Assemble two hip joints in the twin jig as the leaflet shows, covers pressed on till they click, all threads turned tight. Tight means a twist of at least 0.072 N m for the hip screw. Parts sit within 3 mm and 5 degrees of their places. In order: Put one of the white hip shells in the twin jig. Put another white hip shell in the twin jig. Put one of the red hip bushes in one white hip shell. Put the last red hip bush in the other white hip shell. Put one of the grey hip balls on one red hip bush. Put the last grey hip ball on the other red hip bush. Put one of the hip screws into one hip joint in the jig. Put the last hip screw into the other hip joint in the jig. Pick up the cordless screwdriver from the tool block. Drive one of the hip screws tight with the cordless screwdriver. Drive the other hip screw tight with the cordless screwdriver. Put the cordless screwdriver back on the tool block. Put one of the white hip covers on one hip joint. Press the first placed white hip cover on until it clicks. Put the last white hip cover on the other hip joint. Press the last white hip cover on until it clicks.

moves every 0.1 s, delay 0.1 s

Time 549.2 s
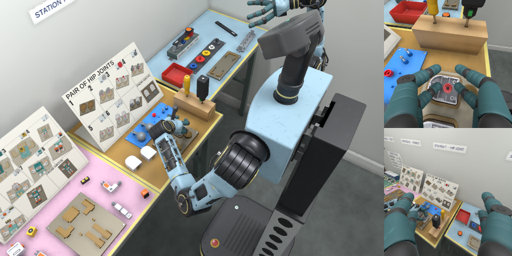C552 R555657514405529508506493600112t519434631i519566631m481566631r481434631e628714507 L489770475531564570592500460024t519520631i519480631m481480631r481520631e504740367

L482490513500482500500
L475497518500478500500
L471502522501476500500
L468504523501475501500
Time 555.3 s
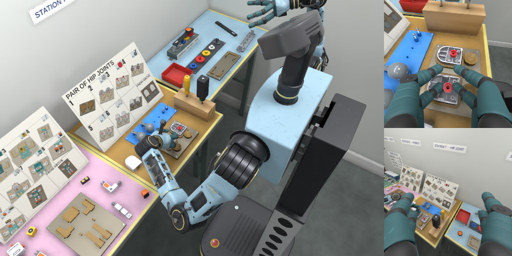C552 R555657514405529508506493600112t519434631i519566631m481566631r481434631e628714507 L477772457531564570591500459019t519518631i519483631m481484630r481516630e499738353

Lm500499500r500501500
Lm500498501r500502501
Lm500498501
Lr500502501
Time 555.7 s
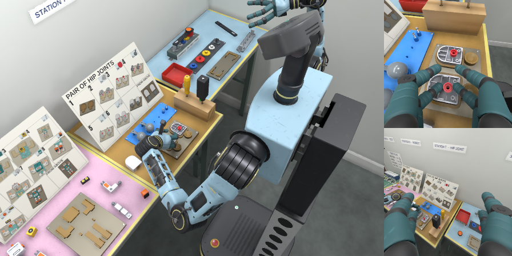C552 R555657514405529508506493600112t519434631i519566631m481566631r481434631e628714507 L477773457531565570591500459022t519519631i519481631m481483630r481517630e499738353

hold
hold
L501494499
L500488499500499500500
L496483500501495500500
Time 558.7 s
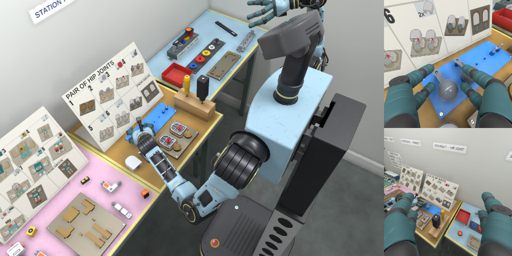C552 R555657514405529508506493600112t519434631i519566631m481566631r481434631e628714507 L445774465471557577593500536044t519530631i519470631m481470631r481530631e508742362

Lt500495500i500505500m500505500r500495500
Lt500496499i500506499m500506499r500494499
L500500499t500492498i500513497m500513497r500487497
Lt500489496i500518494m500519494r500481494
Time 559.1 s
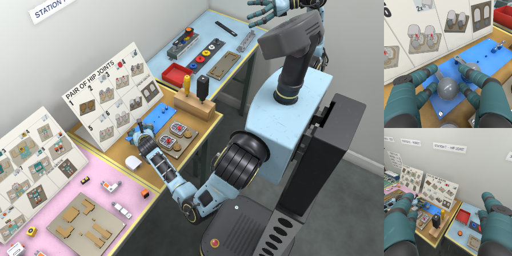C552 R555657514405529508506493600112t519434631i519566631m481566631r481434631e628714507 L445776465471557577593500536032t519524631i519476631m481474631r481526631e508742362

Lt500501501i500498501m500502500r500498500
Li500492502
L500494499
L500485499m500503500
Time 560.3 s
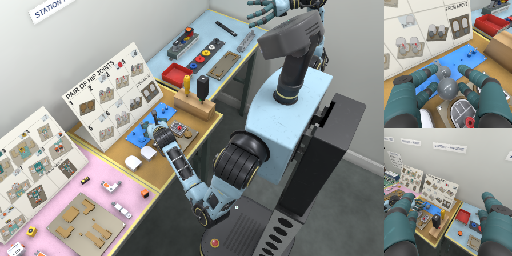C552 R555657514405529508506493600112t519434631i519566631m481566631r481434631e628714507 L464765466470557576593500536032t519524631i519476631m481474632r481526631e518745360

L569508504m500506498r500494499
L568509504
L561507503m500506498r500493499
L550505502
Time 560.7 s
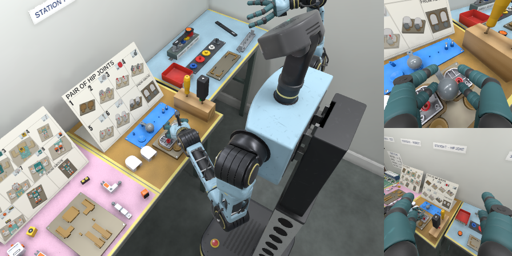C552 R555657514405529508506493600112t519434631i519566631m481566631r481434631e628714507 L486768468470557577593500536032t519524631i519476631m481475631r481526631e534746358

L534503501m500506499
L519502500m500507499
L508501500r500492498
hold
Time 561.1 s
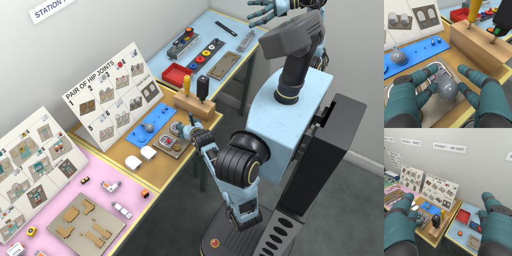C552 R555657514405529508506493600112t519434631i519566631m481566631r481434631e628714507 L497769468470557577593500536032t519524631i519476631m481474631r481526631e544744357

hold
Lm500508498r500492498
hold
L499501500498500497500r500492498
L498504500497500495500m500509498
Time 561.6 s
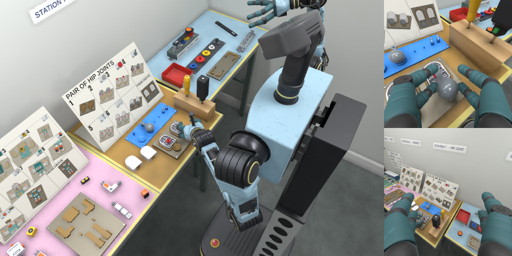C552 R555657514405529508506493600112t519434631i519566631m481566631r481434631e628714507 L497769469471557577593500536032t519524631i519476631m481474631r481525631e545744357

L498506500496500494500r500491498
L499507500497499495500
L499506500
L500506499499500498500t500506500i500494500m500504498r500497499
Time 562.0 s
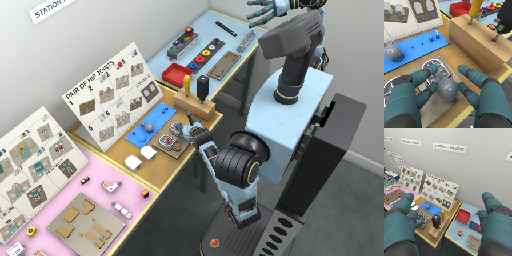C552 R555657514405529508506493600112t519434631i519566631m481566631r481434631e628714507 L497771469474562574593496536032t519524631i519476631m481474631r481525631e544745359

L500504499t500508500i500492500m500500498r500500499
Lm500499499r500501499
Lm500498499r500502499
Lm500498500r500502499
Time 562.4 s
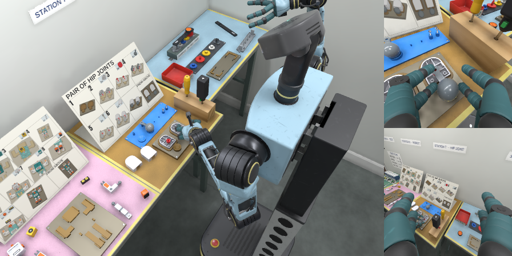C552 R555657514405529508506493600112t519434631i519566631m481566631r481434631e628714507 L497772469475562574593495536046t519531631i519469631m481473630r481527631e543745360

Lm500497500r500503500
Lm500496501r500504501
hold
hold
L500490499
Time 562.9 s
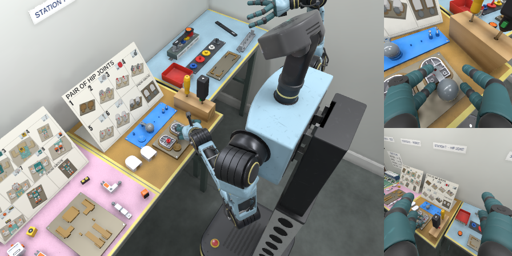C552 R555657514405529508506493600112t519434631i519566631m481566631r481434631e628714507 L497772469475563574593495536048t519532631i519468631m481469631r481531631e543745360

L498481499m500499500r500501500
L488475501500499501500
L475476504501498502500
L457482508501497502500e473503517
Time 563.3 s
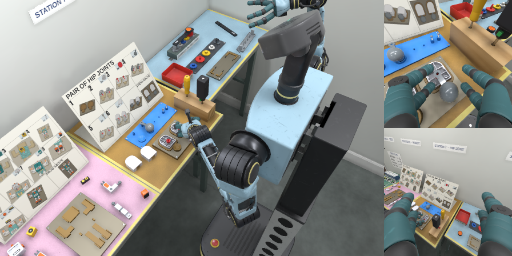C552 R555657514405529508506493600112t519434631i519566631m481566631r481434631e628714507 L495767469474562574593495537048t519532631i519468631m481468631r481532631e543745361

L442489511502497503500e462503521
L432494512502496503500e456501522
L428496512502496503500
L428497512502496503500
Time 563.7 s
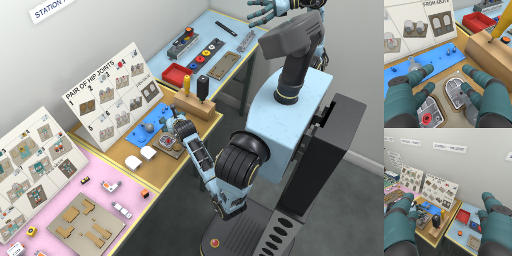C552 R555657514405529508506493600112t519434631i519566631m481566631r481434631e628714507 L477764473470560574592497540048t519532631i519468631m481468631r481532631e533746367

L432499511502496503500
L448507508502496503500
L465515505
L482514501501498502500
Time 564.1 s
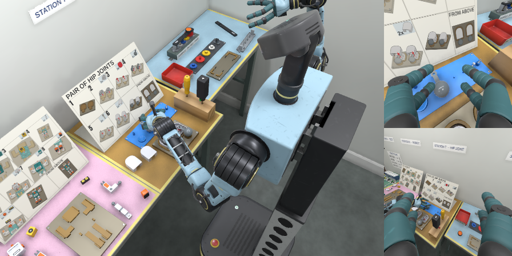C552 R555657514405529508506493600112t519434631i519566631m481566631r481434631e628714507 L456765477465558573590499543048t519532631i519468631m481468631r481532631e519744374

L493509499
hold
hold
L500500499
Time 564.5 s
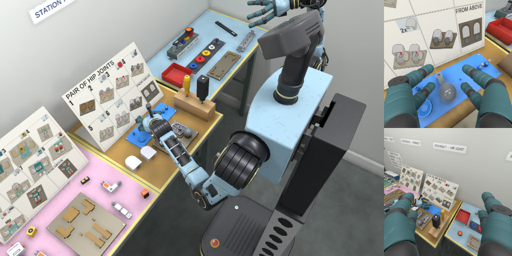C552 R555657514405529508506493600112t519434631i519566631m481566631r481434631e628714507 L453768478464557573590500544048t519532631i519468631m481468631r481532631e517743375

hold
L500504499
L500511498500501500500
L500517498
L500521498
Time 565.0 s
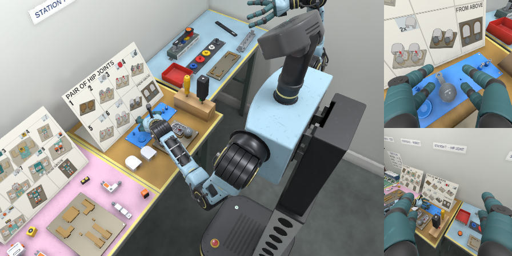C552 R555657514405529508506493600112t519434631i519566631m481566631r481434631e628714507 L453769478464557573590500544048t519532631i519468631m481468631r481532631e518743375

L500518499t500495500i500505500m500505500r500495500
L500513499
Lt500495500i500505500r500495500
Lt500496500i500505500m500505500r500495500
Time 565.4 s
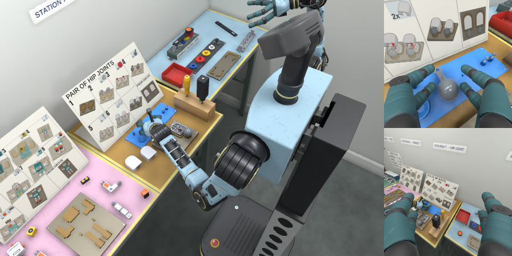C552 R555657514405529508506493600112t519434631i519566631m481566631r481434631e628714507 L453775478464557574590500544042t519528631i519471631m481471631r481529631e517743374

Lt500496499i500505499m500505499r500494499
Lt500492498i500512497m500512497r500488497
Lt500488496i500517494m500518494r500481494
Lt500501501i500499501m500502501r500499500
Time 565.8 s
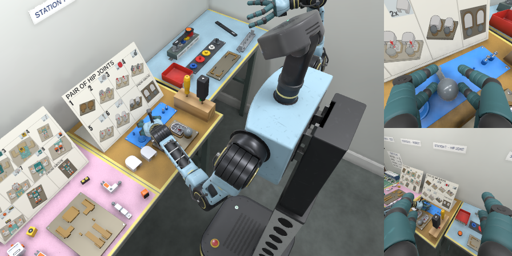C552 R555657514405529508506493600112t519434631i519566631m481566631r481434631e628714507 L453776478464557574590500544030t519523630i519477630m481474631r481525631e517743374

L501498498m500501501
L501490498
L502481497m500503500r500498500
L508474493m500504499
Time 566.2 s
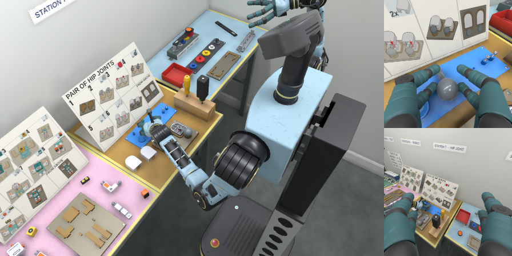C552 R555657514405529508506493600112t519434631i519566631m481566631r481434631e628714507 L453775477464558574590500544029t519523631i519478631m481473632r481526631e517743374

L517473485t500501500r500497500
L531478474i500499500m500505499e523507474
L542486464r500496499
L550492457m500505499
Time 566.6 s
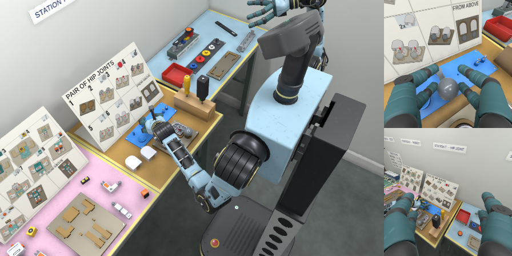C552 R555657514405529508506493600112t519434631i519566631m481566631r481434631e628714507 L458767474464557574590500544032t519524631i519476631m481474632r481527632e521744371

L554495455r500495499
L554497454m500505499r500495499
L552500457r500494499
L540508467m500506499
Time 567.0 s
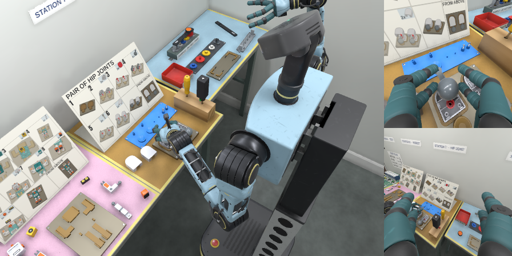C552 R555657514405529508506493600112t519434631i519566631m481566631r481434631e628714507 L474765460464557574590500544033t519524631i519476631m481474631r481526632e535746356

L527515478
L514514488r500494499
hold
Lm500507498r500493498
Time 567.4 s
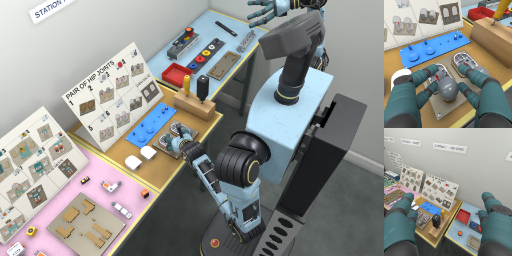C552 R555657514405529508506493600112t519434631i519566631m481566631r481434631e628714507 L485768452464557574590500544033t519524631i519476631m481474632r481526632e545743347

hold
L500500499r500492498
Lm500507498
hold
Lm500508498r500492498
L499500499
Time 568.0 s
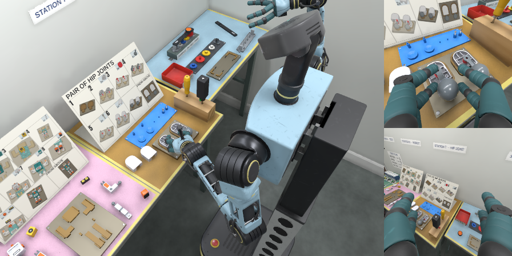C552 R555657514405529508506493600112t519434631i519566631m481566631r481434631e628714507 L485769451464557574590500544033t519524631i519476631m481475631r481526631e545743346

Lr500491498
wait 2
L500500499500503499500m500509498
L500500499499507499500r500490498
L500501499499510499500e472502488
L500501498499511498500
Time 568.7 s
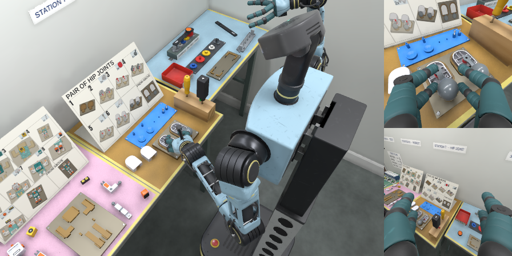C552 R555657514405529508506493600112t519434631i519566631m481566631r481434631e628714507 L485769451467558574591500541033t519524631i519476631m481475631r481525631e543743345

L500501498499511498500
L500501498499512498500
L500500499499512498500m500510498
L500500499499512498500r500490498
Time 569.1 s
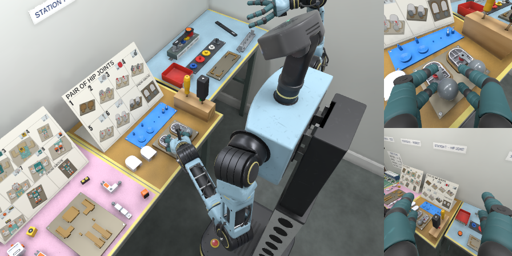C552 R555657514405529508506493600112t519434631i519566631m481566631r481434631e628714507 L485770451477559577595498530033t519524631i519476631m481475631r481525631e534743342

L501500499499512498500
L500501499499511498500
L500502498499510498500r500489497
L500504498500508499500m500511498
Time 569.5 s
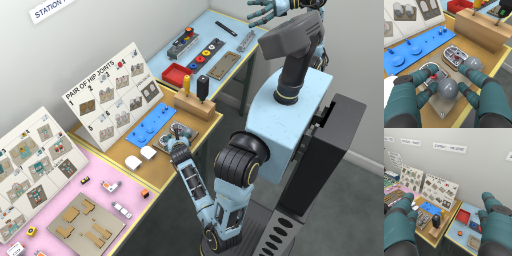C552 R555657514405529508506493600112t519434631i519566631m481566631r481434631e628714507 L486770451488561579598497517033t519524631i519476631m481475631r481525631e525742339

L500505498
L500505499t500506500i500494500m500505498r500495498
L500504499t500508500i500492500m500502498r500498498
Lm500501498r500499498
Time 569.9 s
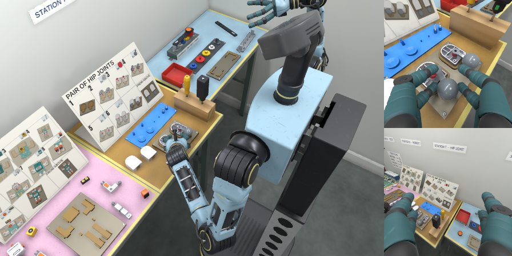C552 R555657514405529508506493600112t519434631i519566631m481566631r481434631e628714507 L486771451494561579599496510035t519525631i519475631m481475631r481525631e521742338

Lm500500499r500500499
Lm500499500r500501500
Lm500498500r500502500
Lm500498500r500503500
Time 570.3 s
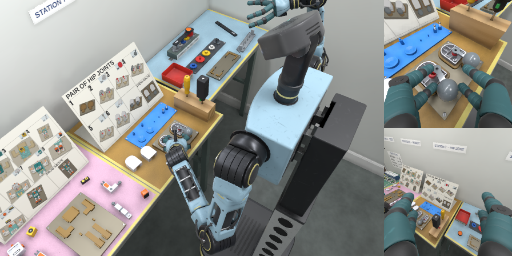C552 R555657514405529508506493600112t519434631i519566631m481566631r481434631e628714507 L486772451494561579599496510048t519532631i519468631m481473630r481527630e521742338

Lm500497500r500504501
Lm500496501r500504501
hold
Lm500496501
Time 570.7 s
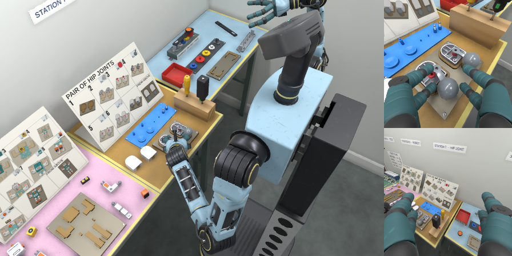C552 R555657514405529508506493600112t519434631i519566631m481566631r481434631e628714507 L486772451494561579599496510048t519532631i519468631m481471630r481531631e521742338

hold
Lm500495501
Lt500495500i500505500m500504501r500495500
Lm500504500
Lt500495500i500505500m500505500r500495500
Li500502500m500501500r500498500
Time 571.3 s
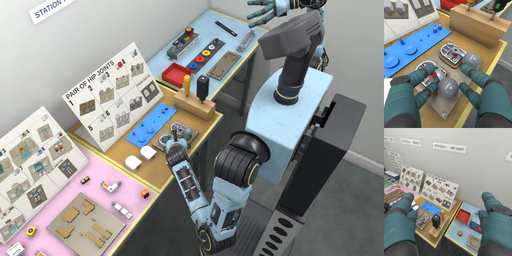C552 R555657514405529508506493600112t519434631i519566631m481566631r481434631e628714507 L486772451494561579599496510041t519528631i519472631m481473631r481528631e521742338

Lt500496499i500506499m500507499r500494499
Lt500492498i500512497m500513497r500487497
Lt500488496i500519494m500520493r500480494
Li500515495
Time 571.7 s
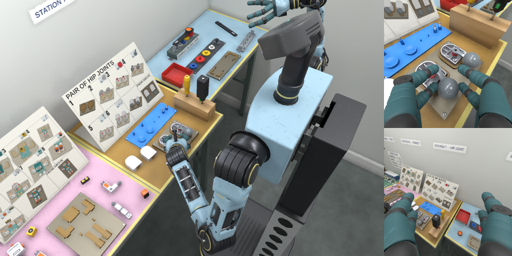C552 R555657514405529508506493600112t519434631i519566631m481566631r481434631e628714507 L486772451494561579599496510026t519522630i519479630m481475631r481526631e521742338

L500498499t500505502i500493502m500501500r500498500
L500494499500499499500m500499500
L500493499499497499500m500500501r500497500
L500494499499495499500m500501500r500496500
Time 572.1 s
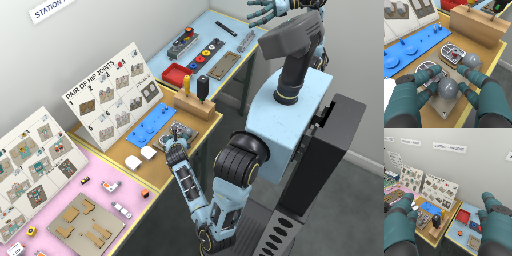C552 R555657514405529508506493600112t519434631i519566631m481566631r481434631e628714507 L485771451494561579599496511028t519523631i519479630m481474631r481527631e521742338

L500497499499493499500m500502500
L500498499499492499500m500503500r500496500
L500499499499492499500m500504499r500496499
L500499499499492499500r500495499
